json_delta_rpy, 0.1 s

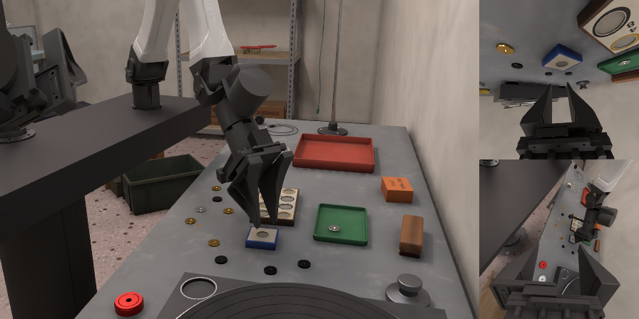R 260 -183 286, 3 78 -63, 83 33 45, 75. L 455 26 53, 59 -45 -67, 60 80 -1, 29. Camera 670 -591 393, -36 87 -34, 92 39 0

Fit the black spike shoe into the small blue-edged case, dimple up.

{"left": {"position": {"x": -12.2, "y": -13.9, "z": -0.7}, "rotation": {"roll": -0.1, "pitch": -0.5, "yaw": -2.4}}}
